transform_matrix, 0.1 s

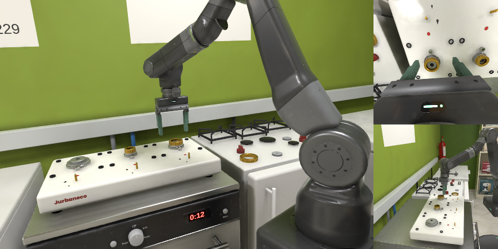R 577 78 1000, 1 1 -100, 25 97 1, 86. Base. Camera -159 528 1215, 80 -56 -23, -58 -81 -7
matrix: -0.968 0.252 0.008 0.577 0.252 0.968 0.006 0.078 -0.007 0.008 -1.000 1.000; gripper: 0.086
base: 0.000 0.000 0.000

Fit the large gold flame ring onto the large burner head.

matrix: -0.968 0.253 0.005 0.549 0.253 0.968 0.002 0.023 -0.005 0.003 -1.000 0.989
